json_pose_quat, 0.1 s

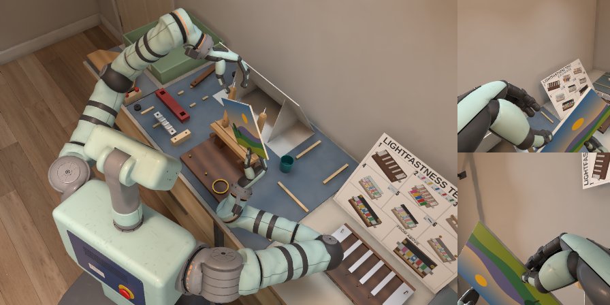R 415 -127 342, 29 45 85, 81 -59 4, 0, tips 13 33 103, 18 44 104, 4 43 105. L 461 -41 503, -25 -47 -85, -82 56 -7, 32, tips 13 -17 105, 18 -61 106, 4 -62 105. Base. Camera -150 -394 1192, 50 30 -81, 53 -85 1
{"right": {"position": [0.415, -0.127, 0.342], "rotation": [0.432, -0.238, -0.140, -0.859], "gripper": 0.000, "thumb": [0.013, 0.033, 0.103], "index": [0.018, 0.044, 0.104], "middle": [0.004, 0.043, 0.105]}, "left": {"position": [0.461, -0.041, 0.503], "rotation": [0.228, 0.439, -0.854, 0.159], "gripper": 0.032, "thumb": [0.013, -0.017, 0.105], "index": [0.018, -0.061, 0.106], "middle": [0.004, -0.062, 0.105]}, "base": [0.000, 0.000, 0.000]}

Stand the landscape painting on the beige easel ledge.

{"right": {"position": [0.415, -0.128, 0.342], "rotation": [0.432, -0.237, -0.140, -0.859], "thumb": [0.016, 0.068, 0.081], "index": [0.016, 0.020, 0.089], "middle": [0.005, 0.029, 0.096]}, "left": {"position": [0.459, -0.036, 0.494], "rotation": [0.244, 0.454, -0.838, 0.177], "middle": [0.004, -0.061, 0.105]}}
